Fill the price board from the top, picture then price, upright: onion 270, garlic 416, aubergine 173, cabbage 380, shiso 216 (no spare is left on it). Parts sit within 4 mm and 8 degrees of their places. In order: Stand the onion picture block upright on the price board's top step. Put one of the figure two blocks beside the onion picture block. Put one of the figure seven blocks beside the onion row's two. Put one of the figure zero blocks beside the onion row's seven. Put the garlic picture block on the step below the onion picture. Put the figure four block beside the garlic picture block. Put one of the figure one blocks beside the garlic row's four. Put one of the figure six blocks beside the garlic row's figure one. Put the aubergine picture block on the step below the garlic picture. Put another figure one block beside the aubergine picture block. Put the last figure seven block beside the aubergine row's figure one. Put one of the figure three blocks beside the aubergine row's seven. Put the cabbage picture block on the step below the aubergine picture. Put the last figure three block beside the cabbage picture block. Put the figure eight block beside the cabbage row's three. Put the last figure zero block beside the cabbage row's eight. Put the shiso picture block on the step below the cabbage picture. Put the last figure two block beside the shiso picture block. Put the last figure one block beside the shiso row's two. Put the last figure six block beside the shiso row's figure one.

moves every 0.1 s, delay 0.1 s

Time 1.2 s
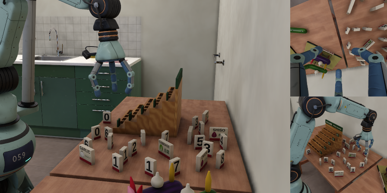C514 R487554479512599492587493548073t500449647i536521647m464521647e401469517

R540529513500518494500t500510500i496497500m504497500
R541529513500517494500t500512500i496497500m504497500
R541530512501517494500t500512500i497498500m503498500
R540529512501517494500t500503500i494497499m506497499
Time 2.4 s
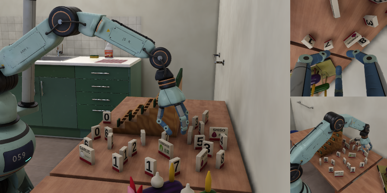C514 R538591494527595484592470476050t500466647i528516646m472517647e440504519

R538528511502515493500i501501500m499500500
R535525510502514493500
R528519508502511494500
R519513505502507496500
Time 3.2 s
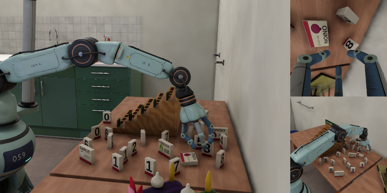C514 R556604499533592481580461453052t500466647i529517646m471517647e451526522

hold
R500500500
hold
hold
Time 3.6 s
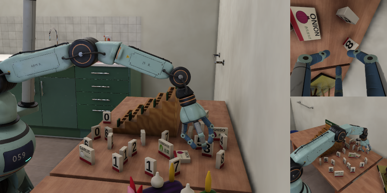C514 R556603499533592481580462453052t500466647i529517646m471517647e451526522

Rt500499500i501501500m499501500
R497499502500498502500t500487500i512507500m489507500
R494497504500496504500t500475500i522512500m478512500
R489494508500492506500t500476500i522512500m478512500
R485493512501489509500
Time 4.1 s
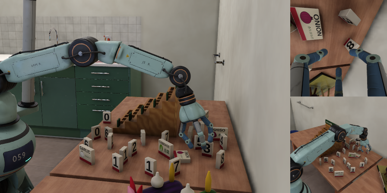C514 R554603500530594482583465457084t500449647i543525647m457525647e450524522

R481494513502488511500
R481497513502487511500
R481500513502487510500
R481503513503487510500
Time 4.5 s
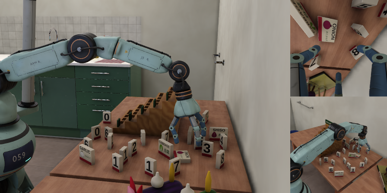C514 R546601507519598489594479473106t500439647i553530647m447530647e449521523

R481507513503487510500
R483511514504487510500
R486514513504489509500
R489516511503490507500
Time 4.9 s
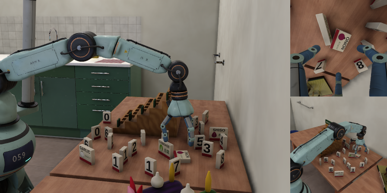C514 R538604513506600496599494491106t500439647i553530647m447530647e450522524

R493513508502493505500
R496509506502496504500
R498504503501498502500
hold
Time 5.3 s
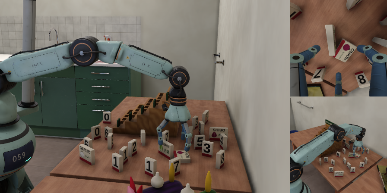C514 R535609516499600500600501500106t500439647i553530647m447530647e451526524

hold
hold
hold
R501505503
R502509506
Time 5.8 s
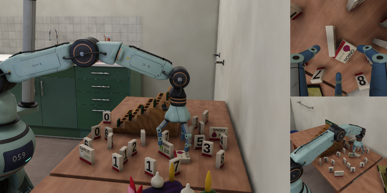C514 R535609516499600500600501501106t500439647i553530647m447530647e451526525

R503513507
R503516506
R501518503
R500517501
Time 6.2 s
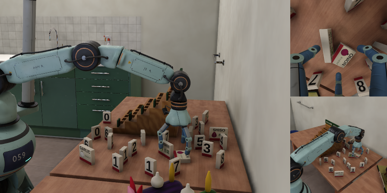C514 R536616519499600500600501501106t500439647i553530647m447530647e453531526

R500513500
R500510500
hold
R500502500m501500500
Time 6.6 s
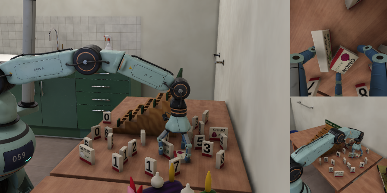C514 R536621519499600500600501501106t500439647i553530647m446530647e453533526

hold
hold
Rt500499500i491495500m508496500
Rm517491500
hold
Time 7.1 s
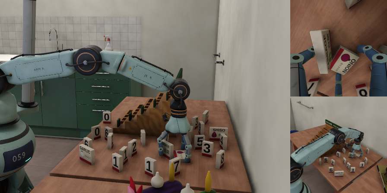C514 R536621519499600500600501501101t500439647i549528647m450529646e453533526

Rm506496500
Ri494498500m503499500
Ri489498500m502501500
Ri486497499m502503499
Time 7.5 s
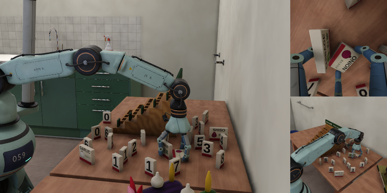C514 R536621519499600500600501501094t500438647i547526647m456524647e453533526

Ri484497499m503504499
Ri485498498m505504499
Rm510501499
hold
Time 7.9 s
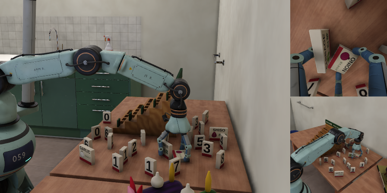C514 R536621519499600500600501501095t500438647i541524646m451529646e453533526

hold
R500491500
R500481499
R501474497500502499500
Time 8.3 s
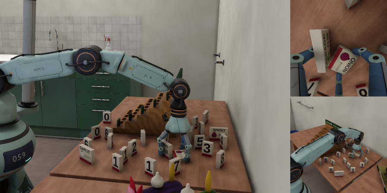C514 R536618519499600500600501501095t500438647i540524646m451529646e453531526

R501471494501504499500
R501472489501510498500
R501476486500515498500
R498482490500518499500
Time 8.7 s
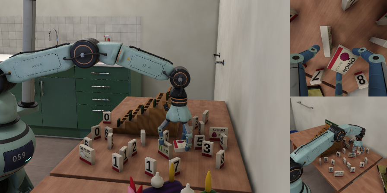C514 R536607515502600500599498490095t500438647i540524646m451529646e451524524

R495488496501519500500
R491493499501519500500
R489494499500519500500
R486495499500519501500
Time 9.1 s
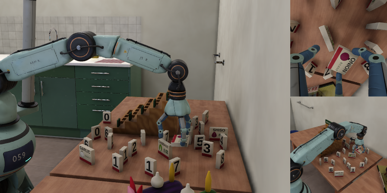C514 R533602514503600501593498462095t500438647i540524646m451529646e448517523

R485497499501519501500
R484498499501519501500
R485498499500518501500
R484499500500519501500
